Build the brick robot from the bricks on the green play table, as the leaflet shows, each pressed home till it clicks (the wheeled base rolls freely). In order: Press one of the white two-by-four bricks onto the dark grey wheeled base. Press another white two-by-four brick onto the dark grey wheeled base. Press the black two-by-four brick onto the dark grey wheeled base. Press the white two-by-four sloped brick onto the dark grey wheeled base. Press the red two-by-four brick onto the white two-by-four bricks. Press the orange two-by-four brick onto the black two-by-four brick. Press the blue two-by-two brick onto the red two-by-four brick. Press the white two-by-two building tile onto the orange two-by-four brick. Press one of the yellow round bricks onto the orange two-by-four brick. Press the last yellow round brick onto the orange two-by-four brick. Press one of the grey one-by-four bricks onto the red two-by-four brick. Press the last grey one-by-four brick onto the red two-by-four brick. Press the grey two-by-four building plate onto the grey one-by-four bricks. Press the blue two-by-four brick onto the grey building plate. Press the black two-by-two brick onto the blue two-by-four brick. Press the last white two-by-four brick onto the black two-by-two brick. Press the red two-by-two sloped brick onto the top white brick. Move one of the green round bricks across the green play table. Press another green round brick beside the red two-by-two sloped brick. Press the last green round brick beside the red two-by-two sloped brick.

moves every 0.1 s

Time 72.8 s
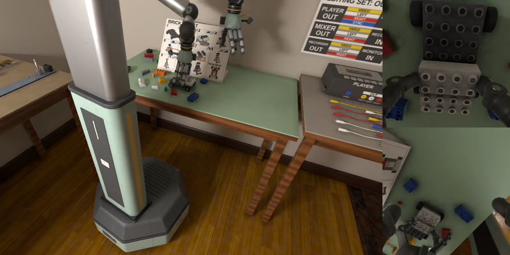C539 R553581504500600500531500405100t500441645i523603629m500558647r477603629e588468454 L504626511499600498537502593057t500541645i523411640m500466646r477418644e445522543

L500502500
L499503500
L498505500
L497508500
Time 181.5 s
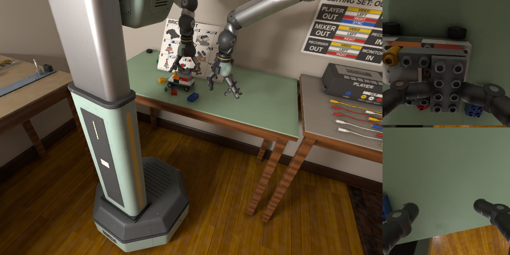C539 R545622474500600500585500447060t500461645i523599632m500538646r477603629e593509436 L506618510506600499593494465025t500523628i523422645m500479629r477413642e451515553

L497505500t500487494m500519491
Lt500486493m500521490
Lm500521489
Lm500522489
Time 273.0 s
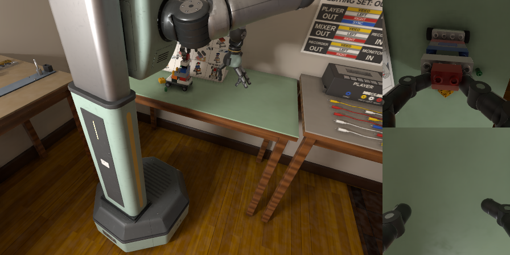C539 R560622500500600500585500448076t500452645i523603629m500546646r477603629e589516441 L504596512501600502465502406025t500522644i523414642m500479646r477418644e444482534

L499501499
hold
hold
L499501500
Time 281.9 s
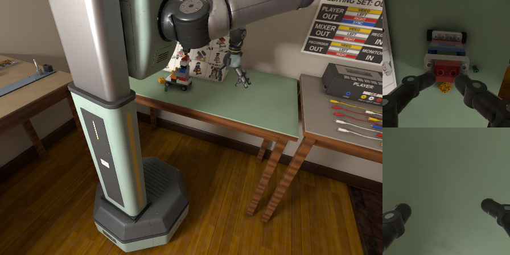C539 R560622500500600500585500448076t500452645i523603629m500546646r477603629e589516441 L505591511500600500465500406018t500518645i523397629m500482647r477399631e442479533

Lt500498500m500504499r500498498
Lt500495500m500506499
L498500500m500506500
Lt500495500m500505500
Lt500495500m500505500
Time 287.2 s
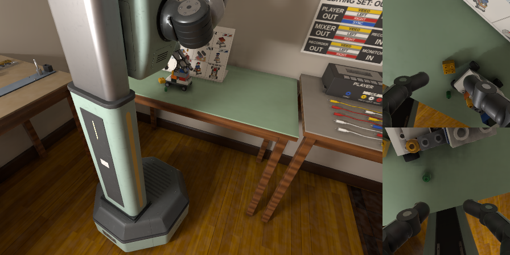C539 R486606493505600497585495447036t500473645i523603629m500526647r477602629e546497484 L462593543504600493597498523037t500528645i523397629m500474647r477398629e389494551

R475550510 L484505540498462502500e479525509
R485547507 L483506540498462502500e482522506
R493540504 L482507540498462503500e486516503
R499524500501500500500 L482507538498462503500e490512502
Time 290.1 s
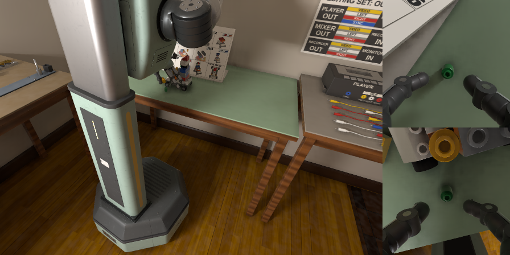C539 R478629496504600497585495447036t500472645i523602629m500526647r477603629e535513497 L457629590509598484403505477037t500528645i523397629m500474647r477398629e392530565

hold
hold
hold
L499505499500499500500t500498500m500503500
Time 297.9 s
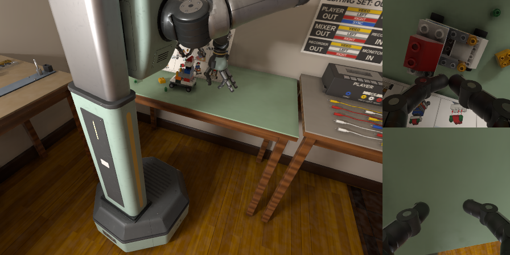C539 R541622488500600500585500448036t500472645i523602629m500526647r477603629e588514444 L504598518504599487401505510000t500512644i523403634m500494645r477402633e435502554

Lt500501501i500491493m500496502r500492494
Lt500499500i500497497m500499500
Lt500500501m500494502
Li500499499
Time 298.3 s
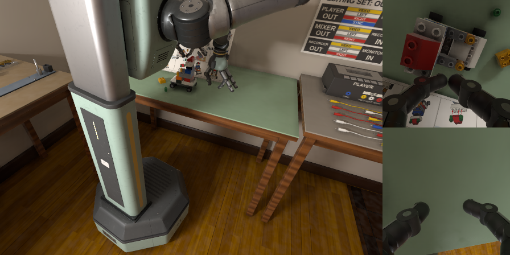C539 R541622488500600500585500447036t500472645i523602629m500526647r477603629e588514444 L504598518504599487401505510001t500511644i523399630m500493646r477399630e435502554

Lr500498498
Lr500498498
hold
hold
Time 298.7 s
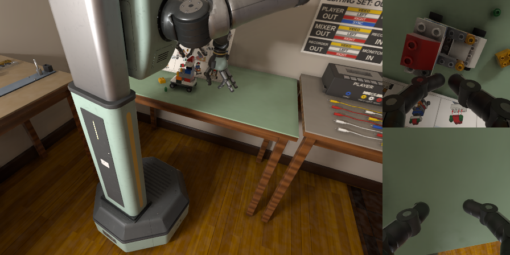C539 R541622488500600500585500448036t500472645i523602629m500526647r477603629e588514444 L504598518504599487401505510003t500511645i523397629m500491646r477399631e435502554

hold
hold
hold
hold
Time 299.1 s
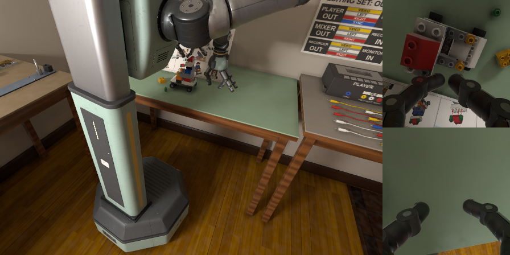C539 R541622488500600500585500448036t500472645i523602629m500526647r477603629e588514444 L504598518504599487401505510003t500511645i523397629m500491646r477399631e435502554

hold
hold
hold
hold
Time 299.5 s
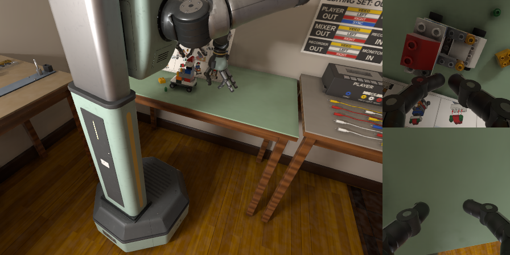C539 R541622488500600500585500448036t500472645i523602629m500526647r477603629e588514444 L504598518504599487401505510003t500511645i523397629m500491646r477399631e435502554

hold
hold
hold
hold
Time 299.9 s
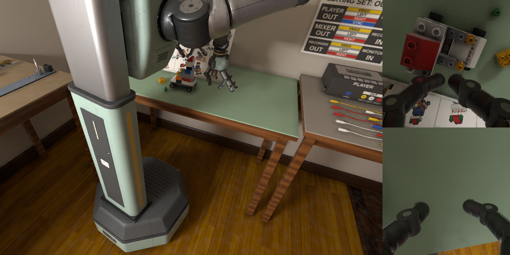C539 R541622488500600500585500448036t500472645i523602629m500526647r477603629e588514444 L504598518504599487401505510003t500511645i523397629m500491646r477399631e435502554

hold
hold
hold
L493496501t500503500m500496500
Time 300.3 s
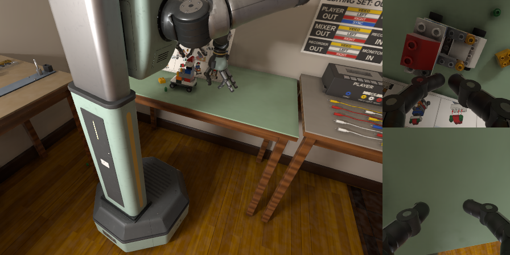C539 R542622488500600500585500448036t500472645i523602629m500526647r477603629e588514444 L503598518504599487401505510003t500511645i523397629m500491646r477399631e435502554

L487492501500502500500t500507500m500493500
L479492490502513498500t500510500m500490500
L472497477503524497500t500512500m500488500
L470508470504529497500t500512500m500489500
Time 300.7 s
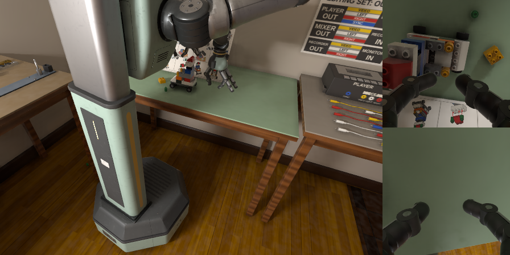C539 R541622488500600500585500448036t500472645i523602629m500526647r477603629e588514444 L494596512504599489406508534023t500521645i523397629m500480646r477399631e429499554

L471520470505530498500e507500498
L473531472505528499500t500505500e516505499
L476538476504525499500e523515500
L481545481503520499500e527525502
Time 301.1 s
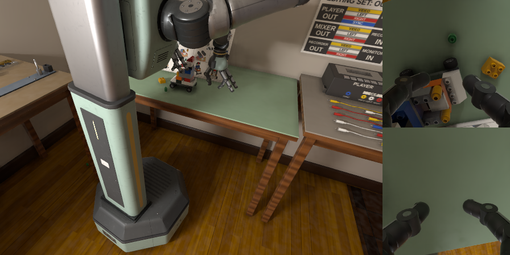C539 R542622488500600500585500447036t500472645i523602629m500526647r477603629e588514444 L483611501503600495428506569035t500527645i523397629m500475646r477399631e436502553

L485549485502514499500e529532502
L491544491501508499500
L495535496501504500500
L497520499
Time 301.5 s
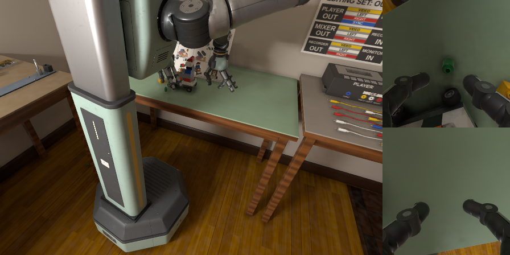C539 R542622488500600500585500448036t500472645i523602629m500526647r477603629e588514444 L479629497503600496436505577035t500527645i523397629m500475646r477399631e447515554

L498506499
L499500499500500499500
hold
hold
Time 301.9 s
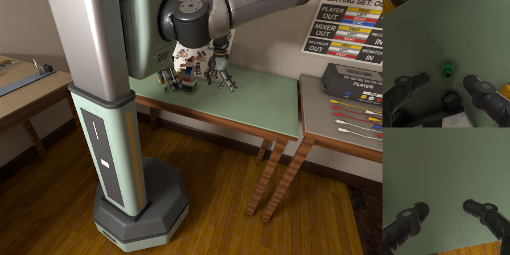C539 R541622488500600500585500448036t500472645i523602629m500526647r477603629e588514444 L479630497503600496436505577035t500527645i523397629m500475646r477399631e447517554

L499505501t500499500m500501500r500498498
L500511501t500495500m500504500
L499512500
L499510499t500495500m500504500
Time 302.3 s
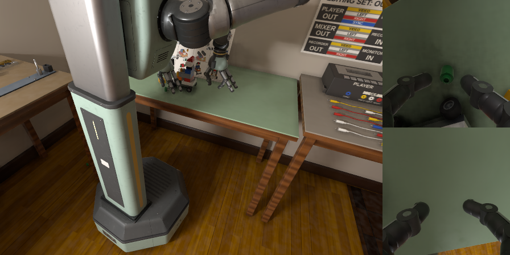C539 R542622488500600500585500447036t500472645i523602629m500526647r477603629e588514444 L479634498503600496436505577029t500524645i523397629m500478646r477400631e448520555

Lt500495500m500504500
L499501500t500495500m500504500
Lt500495500m500504500
Lt500495500m500504500
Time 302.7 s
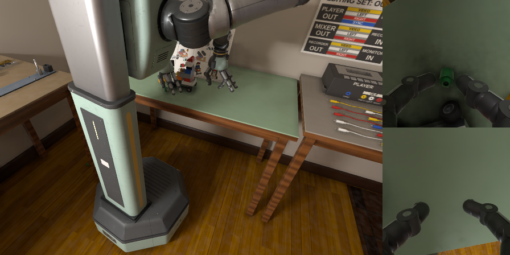C539 R541622488500600500585500448036t500472645i523602629m500526647r477603629e588514444 L479635498503600496436505577019t500519645i523397629m500482646r477400631e449522555

Lt500495500m500504500
Lt500495500m500504500
Lt500495500m500504500
Lt500499500m500501500
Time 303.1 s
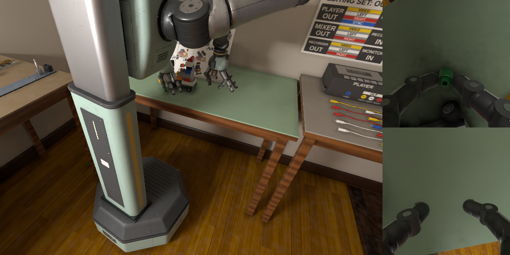C539 R541622488500600500585500447036t500472645i523602629m500526647r477603629e588514444 L480635498503600496436505577013t500515645i523397629m500484647r477400631e448522555

R502498498 L499498499t500491496i500503502m500514494r500499499
R517493488 L499492499t500482491i500506505m500528485r500502502
R533489478 L499483499t500476487i500506505m500536478r500505504
R537497474 L502468499500499500500i500506505r500507505e490473497
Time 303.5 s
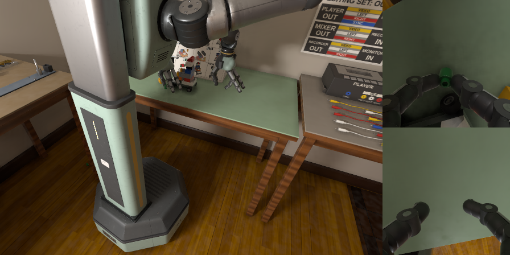C539 R551620482500600500585501447036t500472645i523602629m500526647r477603629e591515432 L480630498503600496436505577009t500513644i523403633m500487645r477403634e447519554

R533508477 L505454500500498500500i500506505r500507505e485461494
R520508487 L510447503500497500500t500477488i500507505r500507505
L515448505500495500500i500507504r500507504
L522450507500493500500i500507504r500507504
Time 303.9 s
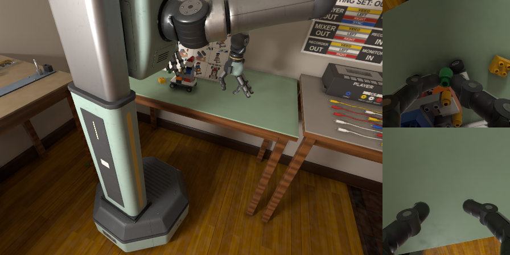C539 R559623477499600500585501448036t500472645i523602629m500526647r477603629e593519421 L484610499504600497432505573009t500513644i523410639m500486645r477410639e440502552

R498499500 L527454507500492501500i500507504r500505503
L533458507500491500500i500507504r500506503e500477486
L535464508500490500500i500507504r500506503e505482486
L532477508500490500500i500506503r500504502e510491489
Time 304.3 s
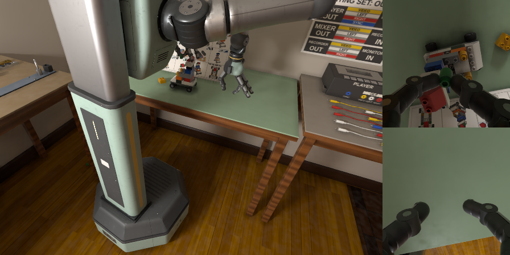C539 R559623477500600500585500448036t500472645i523602629m500526647r477603629e593519421 L500590503504600497422505562009t500513644i523418643m500486645r477419644e439492546

L526490507500492500500i500505502r500504502
L514497504500496500500
hold
L498500500
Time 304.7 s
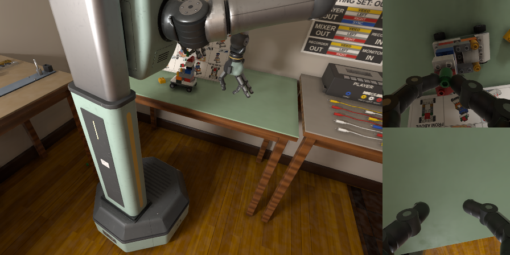C539 R559623477500600500585500448036t500472645i523602629m500526647r477603629e593519421 L506589504504600497418505558009t500513644i523422645m500486645r477421645e443492544

hold
hold
hold
L499502500
L498506501499500500500
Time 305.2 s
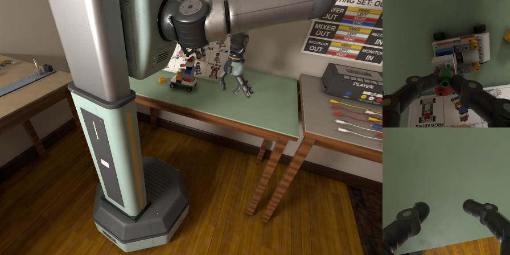C539 R559622477500600500585500448036t500472645i523602629m500526647r477603629e593519421 L506590504504600497418505558009t500513644i523423645m500486645r477421645e443492544

L498509501
L499511501
L499511500
L499508500
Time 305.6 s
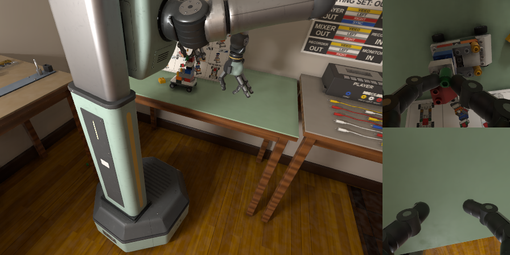C539 R558622477500600500585500447036t500472645i523602629m500526647r477603629e593519421 L506594505504600496418505558009t500513644i523423645m500486645r477421645e444495545

hold
hold
hold
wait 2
L499500500
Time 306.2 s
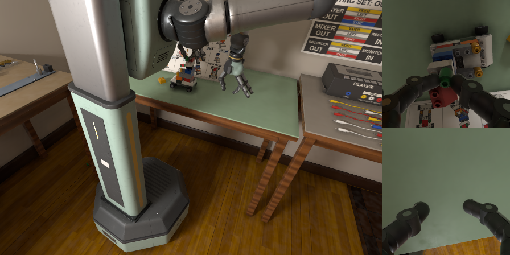C539 R558622477500600500585500448036t500472645i523602629m500526647r477603629e593519421 L506595505504600496418505558009t500513644i523423645m500486645r477421645e445496546

L499501501
L499501501
hold
L499501500
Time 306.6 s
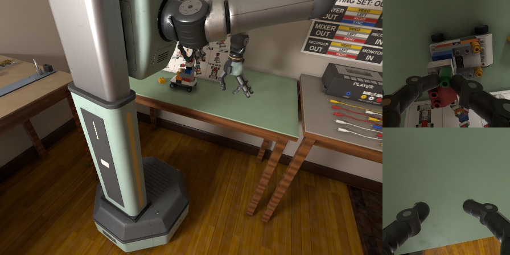C539 R558623477500600500585500447036t500472645i523602629m500526647r477603629e593519421 L506596505504600496418505558009t500513644i523423645m500486645r477421645e445496546

hold
L499502499
hold
L499499500
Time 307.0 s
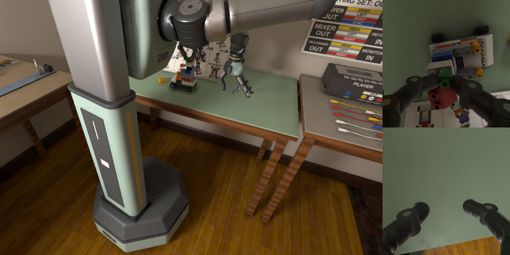C539 R558622477500600500585500447036t500472645i523602629m500526647r477603629e593519421 L506597505504600496418505558009t500513644i523423645m500486645r477421645e445496546

hold
hold
hold
hold
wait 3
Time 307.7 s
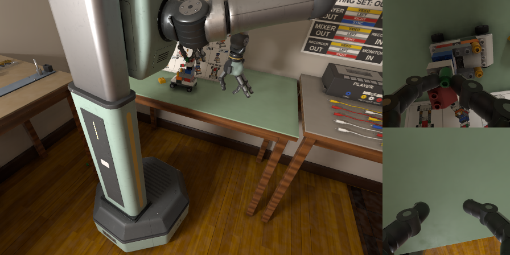C539 R558622477500600500585500448036t500472645i523602629m500526647r477603629e593519421 L506596505504600496418505558009t500513644i523423645m500486645r477421645e445496546

L499500501
L498501501
L498502500
L498503500
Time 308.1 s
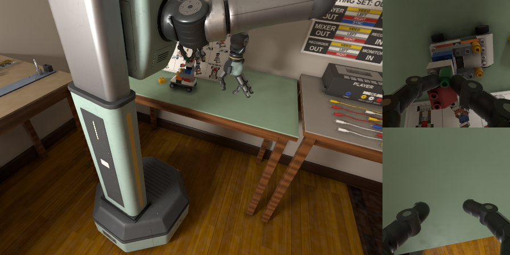C539 R558622477500600500585500447036t500472645i523602629m500526647r477603629e593519421 L506597505504600496418505558009t500513644i523423645m500486645r477421645e445496546

hold
L499502500
hold
hold
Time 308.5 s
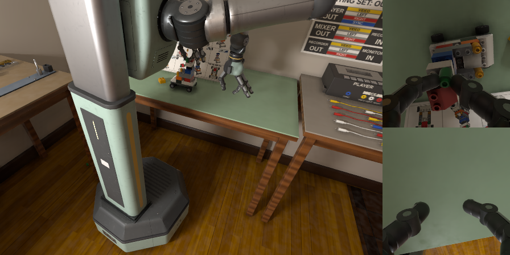C539 R558623477500600500585500447036t500472645i523602629m500526647r477603629e593519421 L506597505504600496419505558009t500513644i523423645m500486645r477421645e445497546

hold
L498503500
L498504500
L498505501
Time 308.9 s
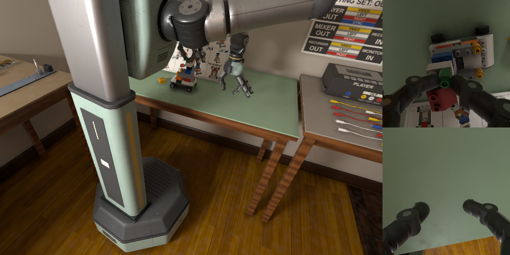C539 R558622477500600500585500448036t500472645i523602629m500526647r477603629e593519421 L506597505504600496419506558009t500513644i523423645m500486645r477421645e445497546

L497506501
hold
hold
hold
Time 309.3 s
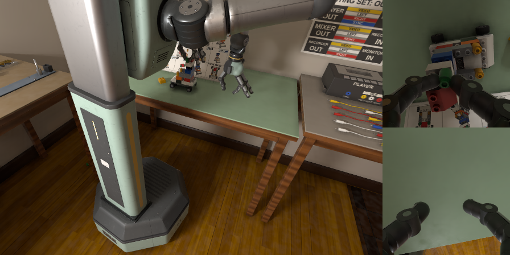C539 R558622477500600500585500447036t500472645i523602629m500526647r477603629e593519421 L506598505504600496419506558008t500512643i523423645m500486645r477421645e445497546

hold
L499503501t500489495m500519492
L500500501t500500501m500501500
Lt500501500m500500501
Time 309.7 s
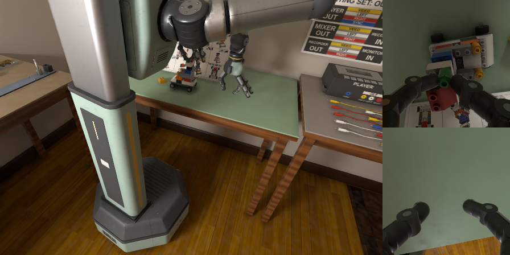C539 R558623477500600500585500448036t500472645i523602629m500526647r477603629e593519421 L506597505504600496419506558011t500513644i523423645m500485646r477421645e445497546

L499501500m500500499
Lt500501499m500500499
L498498499m500500499
L498489499t500505500i500498499m500496500r500498499
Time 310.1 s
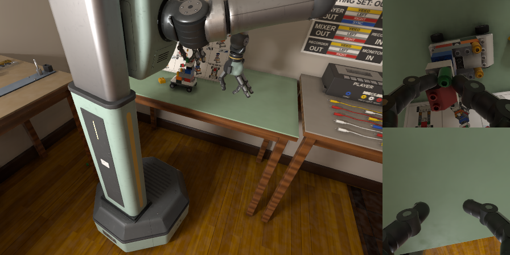C539 R558622477500600500585500448036t500472645i523602629m500526647r477603629e593519421 L506597506504600496418505558014t500515644i523423645m500483645r477421645e445497546

L496479498t500512500i500488494m500491500r500488493
L487468494501500501500t500514501i500483491m500490501r500482489
L476462490502500502500t500510501m500493501r500481488
L470473487503500502500t500505501i500487491m500497501r500486490e483480493
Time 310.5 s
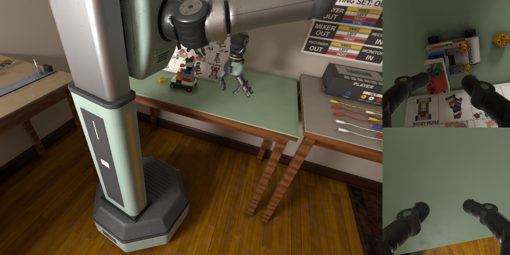C539 R558622477500600500585500448036t500472645i523602629m500526647r477603629e593519421 L499583503503600498418503558035t500527644i523407637m500474646r477403634e439490544

L470490487503500502500i500491493e489487495
L481499492501500502500i500493494r500497497
Li500495496r500496497
L499500500
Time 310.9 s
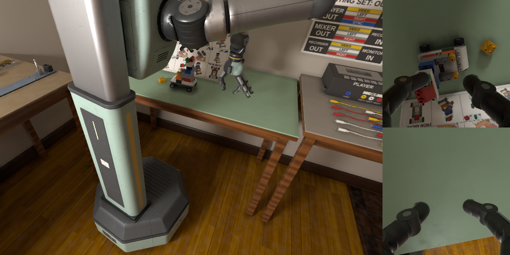C539 R559623477500600500585500447036t500472645i523602629m500526647r477603629e593519421 L493582500501600500418500558036t500528645i523399631m500474647r477400631e436486543

Li500497497
Li500499499r500499499
hold
L498499499
hold
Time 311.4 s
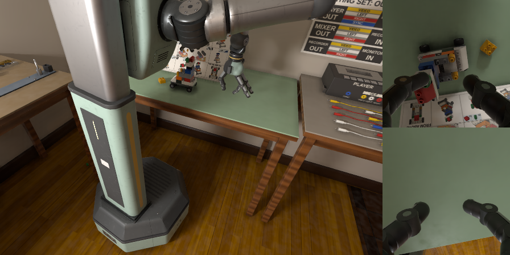C539 R558622477500600500585500448036t500472645i523602629m500526647r477603629e593519421 L493582500500600500418500558036t500528645i523398629m500474647r477398629e436486543

hold
hold
B495499501
B487498503
B478496506
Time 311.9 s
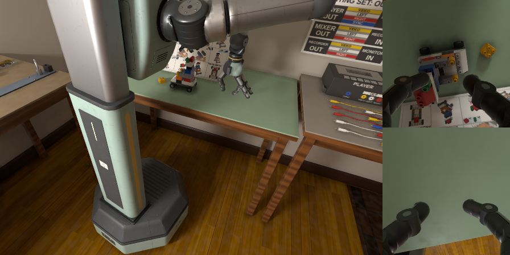C539 R557623475500600500585500448036t500472645i523602629m500526647r477603629e592519419 L491582497500600500418500557036t500528645i523398629m500474647r477398629e434486541

B469494508
B461492510
L498499498 B454491512
B448490514
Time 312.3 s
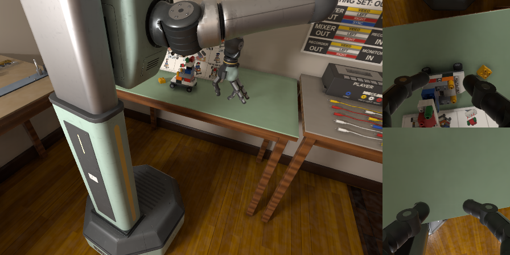C539 R549623461500600500587500451036t500472645i523602629m500526647r477603629e587519408 L483582481500600500416500555036t500528645i523398629m500474647r477398629e425486524

B443489515
B439488516
B435488517
B434487517
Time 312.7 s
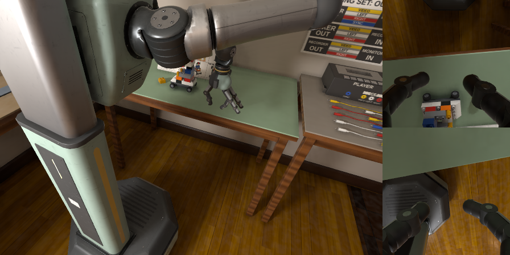C539 R539622442500600500589500455036t500472645i523602629m500526647r477603629e579519389 L472582459500600500414500551036t500528645i523398629m500474647r477398629e412486498

B433487517
B433487517
B436487517
B437487517
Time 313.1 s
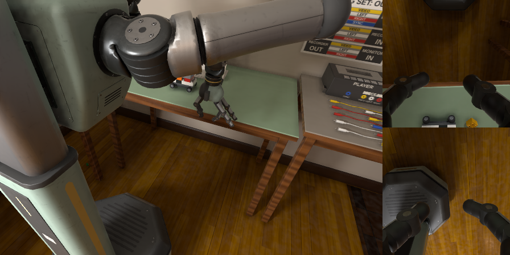C539 R528622416500600500592500460036t500472645i523602629m500526647r477603629e571519368 L459582429500600500411500546036t500528645i523398629m500474647r477398629e398486468

B442489515
B447490513
B454491512
B462493510
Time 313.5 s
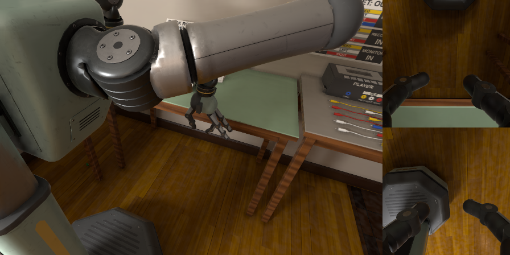C539 R520622398500600500593500464036t500472645i523602629m500526647r477603629e565519351 L452582408500600500409500542036t500528645i523398629m500474647r477398629e389486443

B469494508
B478496506
B486497504
hold
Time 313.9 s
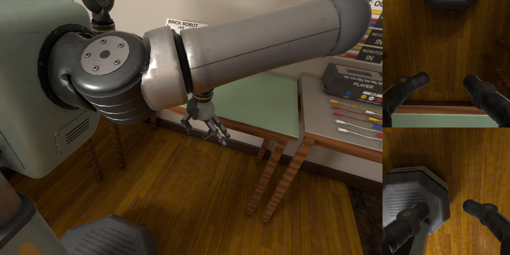C539 R518622391500600500594500465036t500472645i523602629m500526647r477603629e563519343 L449582400500600500409500541036t500528645i523398629m500474647r477398629e385487432

hold
B500500500
R499500499 L498500499
R498501497e500503500 L498502497e501503500
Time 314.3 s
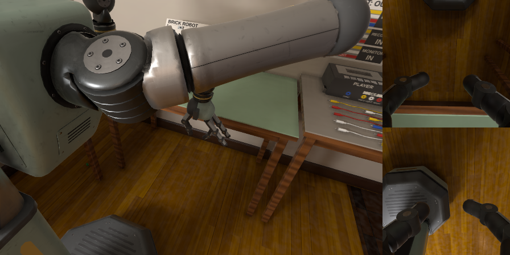C539 R518623391500600500594500465036t500472645i523602629m500526647r477603629e563519343 L449583401500600500409500541036t500528645i523398629m500474647r477398629e385487432

R498505498e500507500 L499505497e501507500
R499509500e500511501 L499509499e500511500
R500512500e500513501 L499513501e500514500
R499515500e500516501 L499516500e500517500
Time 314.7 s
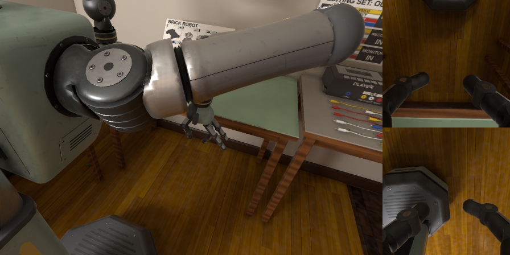C539 R518627391500600500594500465036t500472645i523602629m500526647r477603629e563523343 L449587400500600500409500541036t500528645i523398629m500474647r477398629e385491432

R499518500e500519501 L499518499e500520500
R499521499e500522501 L498521499e500522501
R499523499e500522502 L499523499e501523502
R499524500e500523503 L499525499e502524502
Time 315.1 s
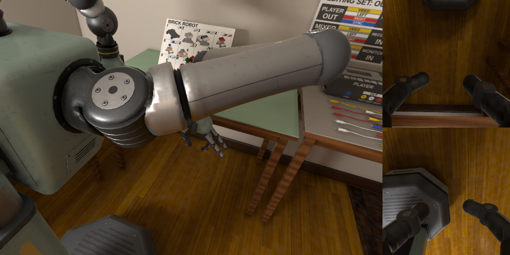C539 R518638391500600500594500465036t500472645i523602629m500526647r477603629e563532343 L449598400500600500409500541036t500528645i523398629m500474647r477398629e385500432

R499522500e500522502 L499523500e501523501
R499521499e500522501 L499521500e500522501
R499519499e500521501 L499519499e500521500
R499519500e500521501 L498519499e500521500
